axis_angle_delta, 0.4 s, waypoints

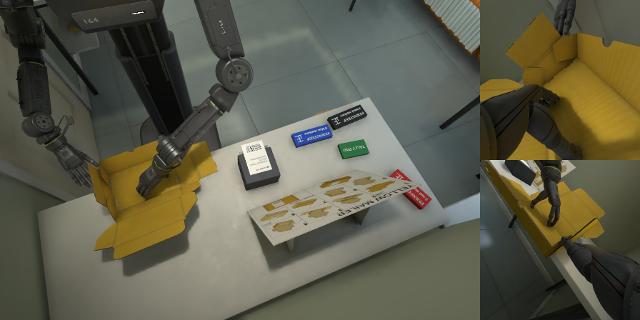R 313 -273 794, 12 6 -99, 86 49 14, 25, tips 47 87 62, 23 120 82, 3 129 85, -15 122 82, -33 103 72. L 413 -58 773, 2 -2 -100, -30 95 -3, 81, tips 13 9 102, 18 -89 104, 3 -90 105, -11 -91 102, -24 -88 86. Base. Camera 792 156 1740, -37 9 -92, 23 97 0

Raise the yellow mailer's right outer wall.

right position: -0.7 -4.9 -1.9; rotation: 0.23 -0.20 -0.95 2.0; gripper: 2.7; thumb: 0.1 0.0 0.0; index: 0.2 0.3 -0.9; middle: 0.0 0.0 0.0; ring: 0.0 0.0 0.0; little: 0.0 0.1 -0.2
left position: -0.4 0.3 -1.1; rotation: 0.84 0.54 -0.08 1.9; gripper: 7.0; thumb: 0.3 -0.1 0.0; index: 0.0 0.0 -0.1; middle: 0.2 1.4 0.3; ring: 0.0 0.0 0.0; little: 0.0 0.0 0.0
base: 0.0 0.0 0.0
